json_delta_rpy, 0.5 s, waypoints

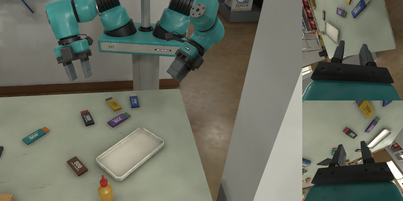R 772 -75 979, 30 27 -92, -8 96 26, 42. L 686 224 955, 51 -54 -67, -64 28 -71, 42. Camera 1473 265 1421, -80 -13 -59, -15 99 -1

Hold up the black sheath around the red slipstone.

{"right": {"position": {"x": 34.7, "y": 14.7, "z": -34.8}, "rotation": {"roll": -7.0, "pitch": -3.3, "yaw": 18.9}}, "left": {"position": {"x": 27.1, "y": -45.1, "z": 0.7}, "rotation": {"roll": -24.3, "pitch": 28.9, "yaw": 23.4}}}
